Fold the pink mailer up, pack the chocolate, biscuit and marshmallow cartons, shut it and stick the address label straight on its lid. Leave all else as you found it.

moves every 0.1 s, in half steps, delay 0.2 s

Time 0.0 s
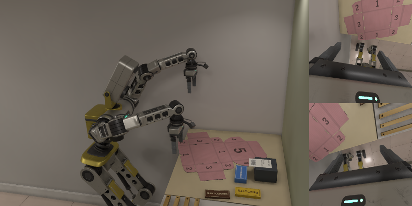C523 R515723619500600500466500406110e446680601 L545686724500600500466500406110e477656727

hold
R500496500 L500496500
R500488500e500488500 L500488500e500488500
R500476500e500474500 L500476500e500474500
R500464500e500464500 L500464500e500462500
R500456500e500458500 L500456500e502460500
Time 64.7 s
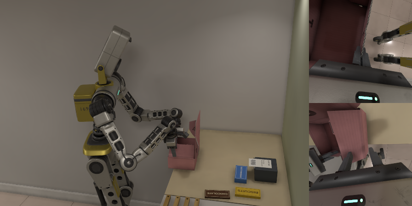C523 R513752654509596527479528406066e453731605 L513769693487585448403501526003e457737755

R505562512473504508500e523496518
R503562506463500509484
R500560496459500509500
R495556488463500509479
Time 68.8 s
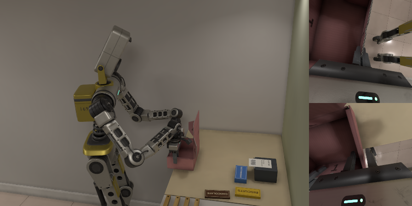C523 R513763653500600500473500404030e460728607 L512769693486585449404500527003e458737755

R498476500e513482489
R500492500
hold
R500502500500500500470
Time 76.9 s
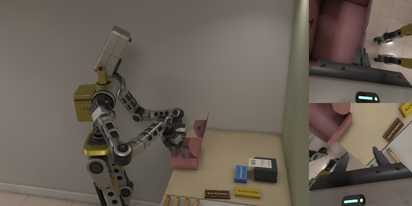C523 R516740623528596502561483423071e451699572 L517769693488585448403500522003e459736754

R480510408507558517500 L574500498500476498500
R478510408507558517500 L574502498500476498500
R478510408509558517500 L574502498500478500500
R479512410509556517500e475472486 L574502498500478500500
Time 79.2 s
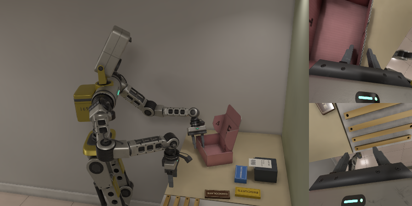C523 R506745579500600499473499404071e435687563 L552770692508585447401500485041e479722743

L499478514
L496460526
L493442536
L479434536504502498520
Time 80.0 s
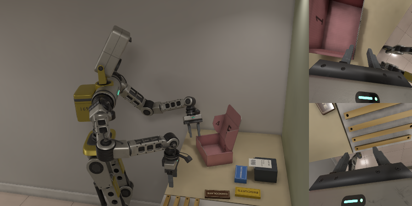C523 R506745579500600499473499404071e435687563 L543752701509589455401505489041e474726752

L395470483535510489500e477516508
L407474484531510491500e498498520
L429482488523508494500e510488523
L456490492514506497500e511488513
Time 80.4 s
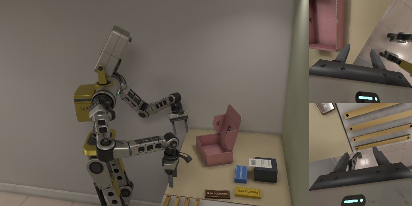C523 R506745579500600499473499404071e435687563 L521745698515596477401515498061e470729755

L482496497e508494505
L496498498
L500500500500500500500
R500498500
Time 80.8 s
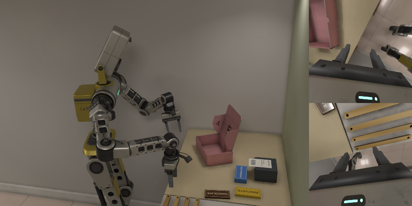C523 R506746579500600499473499404071e435687563 L516743697516597482401517501061e471728757

hold
B504500502
B515500507
B531500513
R506502500502500502500 B545501519
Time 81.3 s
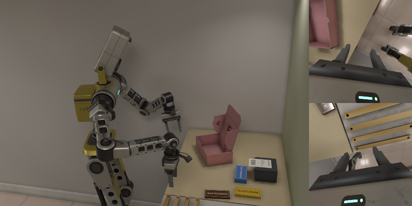C523 R506745579500600499473499404071e436687563 L516743697517597482402517501061e472728757

B554501523
B556501524
B553501523
B545501520
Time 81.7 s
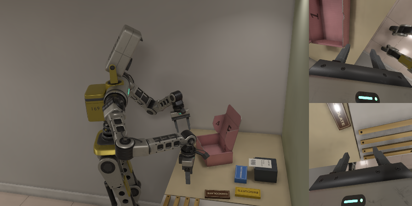C523 R534745585500600500479500402071e469687565 L536743703518597483402517495061e490728761

R498500500 B533501515
B517500508
hold
hold
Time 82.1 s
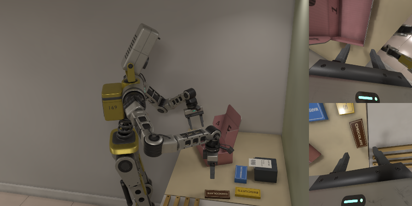C523 R557745592499600500484500401071e490687568 L553744710518597484402517490061e502728765

hold
hold
hold
hold
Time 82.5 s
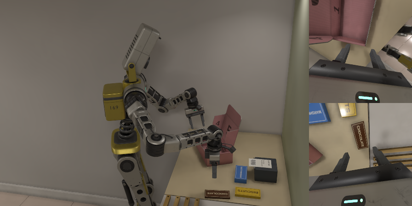C523 R557745592500600500484500401071e489687568 L553743710519597484402517490061e502728765

R502518498499500494500
R504540496497500484500
R506566495496500474500
R509580493495500469500
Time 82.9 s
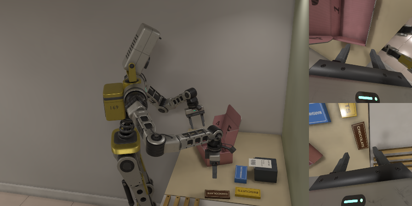C523 R557747592501600500484500401071e488687567 L553743710519597484402517490061e502728765

R508572495496500474500
R506548497498500480500
R502524498499500488500
hold
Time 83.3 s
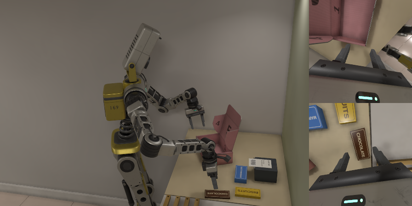C523 R559763590522597496484500401071e483687566 L553743710519597484402517490061e502728765

hold
R500500500
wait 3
R500500498
hold
hold
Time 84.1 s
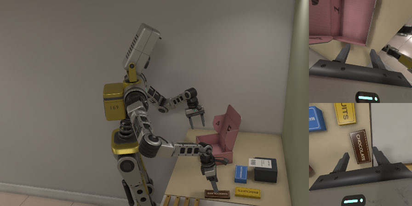C523 R559765590526597496484500401071e482687566 L553743710519597484402517490061e502728765

hold
R500512500
R502526500500500500497
R502540500
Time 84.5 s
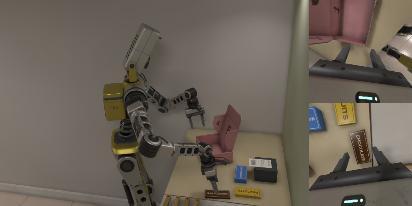C523 R559766590526597496484500401071e483687566 L553743710519597484402517490061e502728765

R504546498500500500497
R504540498
R504526500498500500497
R502512500
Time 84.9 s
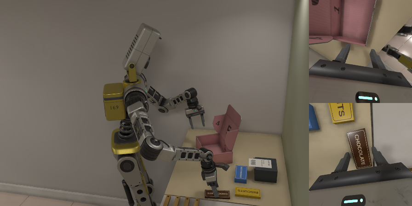C523 R560774590526597496484500401065e484693568 L553743710519597484402517490061e502728765

R500504500500500500497
R500500500
R500500500500500500497
hold
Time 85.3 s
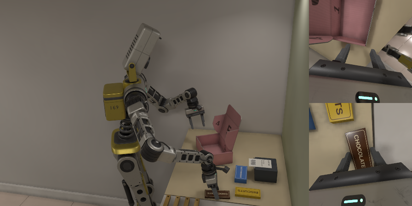C523 R560776590526597496484500401059e484694568 L553743710519597484402517490061e502728765

R500498500500500500497
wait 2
R500500500500500500496
R500498500500500500508
R500492500
R498482500
R498470500
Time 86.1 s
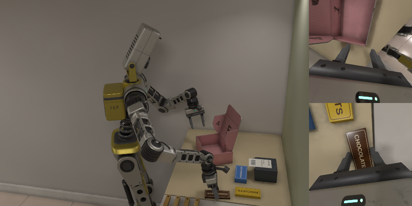C523 R560776590525597496484500401056e484693568 L553743710519597484402517490061e502728765

R498462500
R498466502
R498478500
R500488500
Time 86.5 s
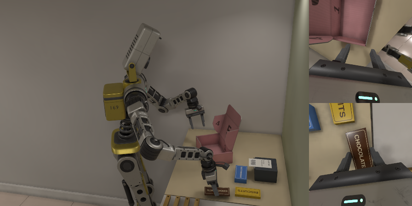C523 R560769590526597496484500401056e483689567 L553743710519597484402517490061e502728765

hold
hold
hold
R500492520500498500500
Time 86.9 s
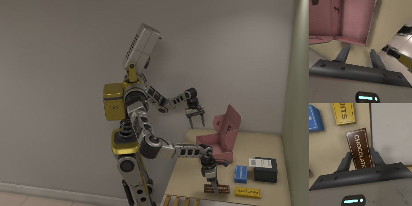C523 R559767590526597496484500401056e483688566 L553743710519597484402517490061e502728765

R502482544500496500500
R504470573500492500500
R506464593500490500500
R508460603500488500500
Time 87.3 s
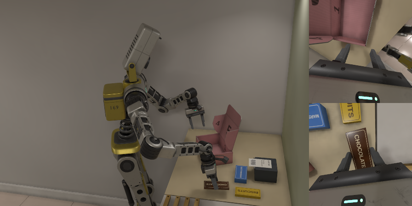C523 R560764599526597497487500401056e485691567 L553743710519597484402517490061e502728765

R505458605500488500500
R505460605500488500500
R505462607500490500500e557536541
R507468609502490500500
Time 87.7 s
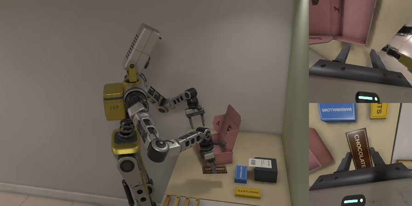C523 R561755621526597499496500400056e493699573 L553743710519597485402517490061e502728765

R507474609502490500500
R507482611500490500500
R507486611500490500500
R507492611500490500500
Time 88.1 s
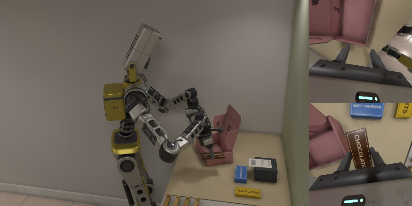C523 R563749645526597501503500400056e507707586 L553743710519597485402517490061e502728765

R507496611500492500500
R507498613502492500500
R511500609502492500500
R525514588500492500500
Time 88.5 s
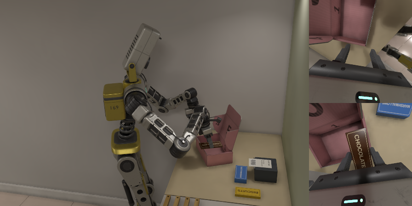C523 R564748669525597502510500400056e519713605 L553743710519597485402517490061e502728765

R537530565
R537550537e509504535
R529564512
R516572499
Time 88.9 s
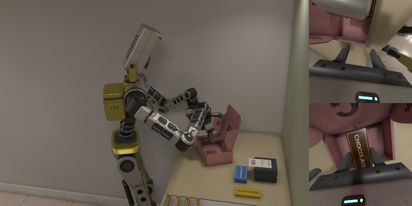C523 R570754684525597503513499401056e524714619 L553743710519597484402517490061e502728765

R506572499
R502568500
R502560498
R502542498
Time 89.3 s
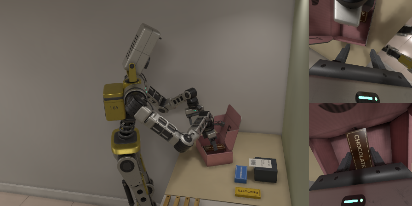C523 R573769684525597503513500401056e521718621 L553743710519597484402517490061e502728765

R500522498
hold
hold
R500500500
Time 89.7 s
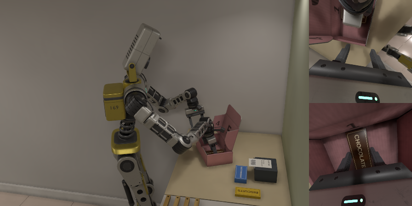C523 R573775684526597503514500401056e520720622 L553743710519597484402517490061e502728765

hold
R500502500500500500516
hold
hold
hold
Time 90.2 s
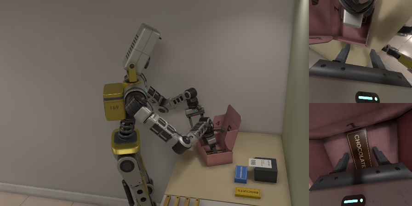C523 R573775684526597503514500401072e520720622 L553743710519597484402517490061e502728765

R500496500
R500484500
R500466500
R494440498
R484416495e516474481
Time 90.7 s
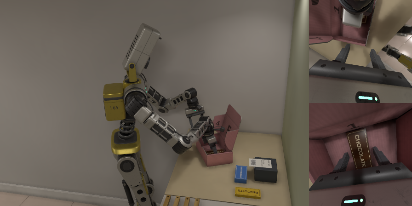C523 R573773684526597503514500401072e520720621 L553743710519597484402517490061e502728765

R473404490
R466408477500502500503
R485436441500508500500
R514468405500514502500
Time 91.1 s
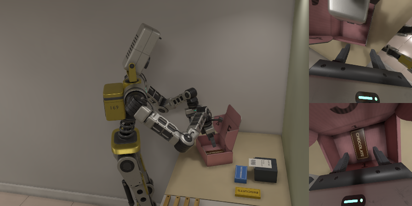C523 R568753682526596503513500401075e523714616 L553743710519597484402517490061e502728765

R533490386500516502500
R538498383500516500500
R538502381500516500500
R540504381500516500500e473474440
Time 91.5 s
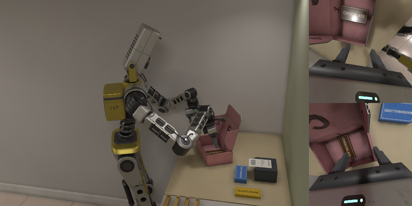C523 R572748662526597501504500400075e520711605 L553743710519597484402517490061e502728765

R540508383500516500500e474474448
R540514383498516500500e475478458
R538522385498514500500
R537528387500514500500
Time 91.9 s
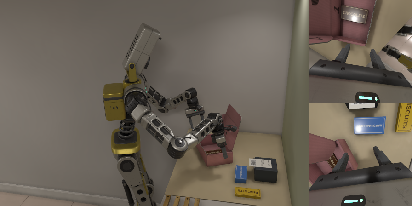C523 R581750634526597498490500400075e512705589 L553743710519597484402517490061e502728765

R537532387500512500500
R537534387500512500500
R537536387500512498500
R537534393500512498500
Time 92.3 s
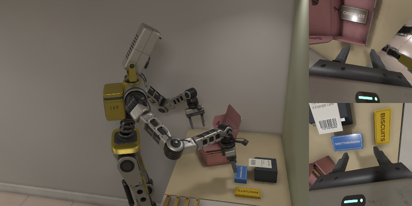C523 R590757609525597495481500402075e509703585 L553743710519597484402517490061e502728765

R529526414498510500500
R521518444498506500500
R510510473
hold
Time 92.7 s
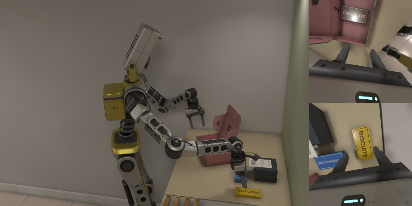C523 R596763590525597493474500403075e511703587 L553743710519597484402517490061e502728765

hold
R500500500500502500500
R500500500
hold
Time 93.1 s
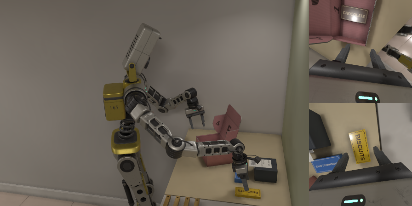C523 R596763589525597493473500404075e511703587 L553743710519597484402517490061e502728765

hold
hold
R502512500
R502528500500500500497
R502544502
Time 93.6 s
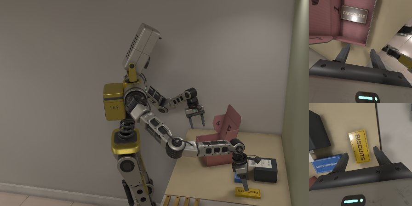C523 R596764589525597493473500404075e511703587 L553743710519597484402517490061e502728765

R502552502500500500497
R502546500
R502530498498500500497
R502512500
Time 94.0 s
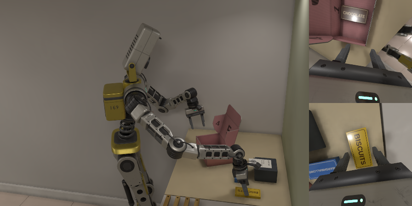C523 R597774589525597493473500404069e513707591 L553743710519597484402517490061e502728765

R500504500500500498497
R500500500
R500500500500500500497
hold
